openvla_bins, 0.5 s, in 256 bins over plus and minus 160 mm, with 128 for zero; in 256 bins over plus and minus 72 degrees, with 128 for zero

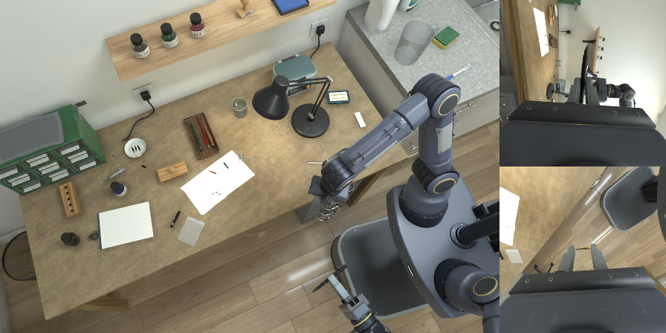R 236 104 1174, 1 38 92, 96 26 -12, 31. L 244 336 1081, -58 -75 32, -2 -38 -92, 9. Base. Camera 1416, -2 -38 -92

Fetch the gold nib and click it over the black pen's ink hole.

128 128 128 128 128 128 66 128 128 128 128 128 128 0 229 183 108
